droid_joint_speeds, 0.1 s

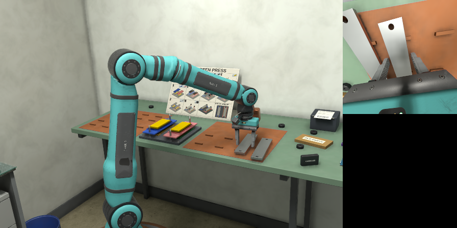R joints 54 4 112 0 64 -40, 413 -482 22, 0 0 -100, 24 97 0, 59. Base. Camera -1101 -532 683, 92 23 -32, 22 -97 -7

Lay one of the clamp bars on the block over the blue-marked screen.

[0.00, 0.01, 0.00, 0.00, 0.01, 0.00, 0.65, 0.000, 0.000, 0.00]
